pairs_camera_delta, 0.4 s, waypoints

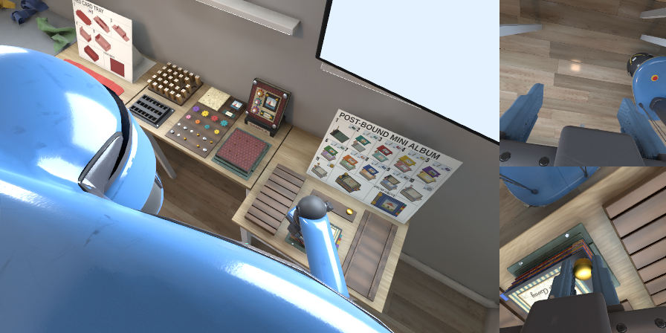R 162 220 842, -1 48 88, -60 -70 38, 24. L -467 -93 887, 0 47 88, 84 47 -25, 94. Base. Camera 938, 0 -47 -88

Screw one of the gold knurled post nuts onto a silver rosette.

R: position x=+7 y=+1 z=+11 rotation rx=+0.1 ry=-0.1 rz=+0.1 grip=-24 | L: position x=+0 y=+0 z=+0 | base forward=+0 left=+0 turn_left=+0.0
